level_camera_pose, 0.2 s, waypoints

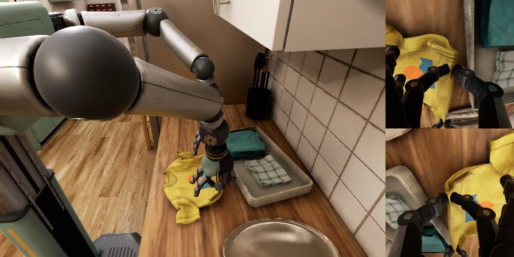R 66 518 456, 10 99 13, -99 11 -1, 1, tips 0 -11 145, 23 78 145, 0 7 147, -23 89 140. L 64 521 653, 10 99 -12, 100 -10 2, 0, tips 0 12 145, 23 -77 145, 0 -6 147, -23 -77 145. Base. Camera 1524, -2 55 84, 100 4 0
R516630364510599513401511499001t500500500i500500500m500500500r500500500 L516630413510599488600490502000t500500500i500500500m500500500r500500500 B500500500

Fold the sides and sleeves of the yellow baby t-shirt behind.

R519631364511598513401512499000t500513494m500479489 L518632413512599488599489502000t500486494m500520489
